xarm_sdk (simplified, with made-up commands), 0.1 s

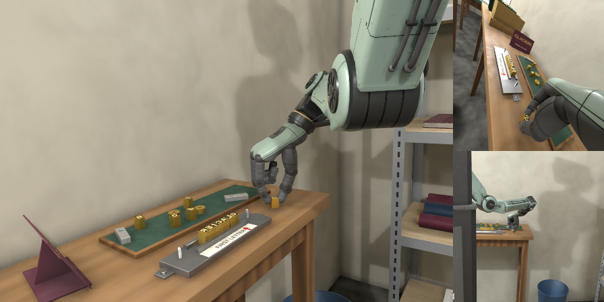R 353 -482 28, 3 2 -100, 86 51 4, 3, tips 20 39 148, 21 71 150, 8 52 86, -13 48 76. Base. Camera 153 254 285, 38 -91 -19, -93 -37 -6
arm.set_servo_cartesian([353.3, -481.5, 27.7, 177.9, -0.3, 120.4])
arm.set_gripper_position(21)
arm.move_thumb(19.9, 39.4, 148.4)
arm.move_index(21.4, 70.6, 149.7)
arm.move_middle(8.3, 52.1, 85.6)
arm.move_ring(-13.3, 48.2, 76.2)
base.move(0.0, 0.0, 0.0)

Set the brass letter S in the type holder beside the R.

arm.set_servo_cartesian([353.3, -481.7, 43.5, 177.9, -0.3, 120.4])
arm.set_gripper_position(0)
arm.move_thumb(20.7, 49.4, 145.8)
arm.move_index(22.5, 61.1, 146.8)
arm.move_middle(8.2, 52.1, 81.6)
arm.move_ring(-13.3, 48.3, 73.3)
base.move(-0.1, 0.0, 0.0)
